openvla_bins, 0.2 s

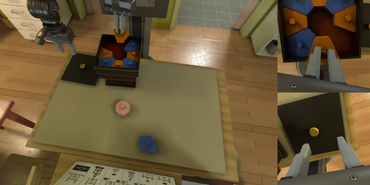R -327 -194 708, -1 46 89, -98 -18 8, 50. L -79 -265 643, -10 66 74, -94 -31 15, 12. Base. Camera 696, 1 -46 -89

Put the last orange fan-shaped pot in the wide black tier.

128 128 128 128 128 128 116 127 129 129 128 128 128 21 128 128 128
